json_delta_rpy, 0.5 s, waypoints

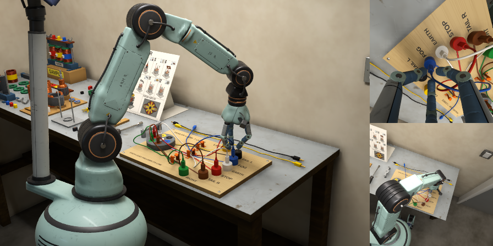R 345 -244 89, -2 9 -100, -26 96 9, 22, tips 0 -19 146, 17 9 146, -17 10 147. Base. Camera -943 -977 782, 75 54 -38, 57 -82 -5

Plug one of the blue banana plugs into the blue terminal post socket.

{"arm": {"position": {"x": -0.1, "y": -0.3, "z": -3.6}, "rotation": {"roll": 0.8, "pitch": 0.2, "yaw": -0.5}, "grip": 0.08, "thumb": {"thumb_x": 0.0, "thumb_y": 6.1, "thumb_z": 0.0}, "index": {"index_x": -4.9, "index_y": -2.3, "index_z": 0.1}, "middle": {"middle_x": 6.2, "middle_y": -3.7, "middle_z": -0.5}}}
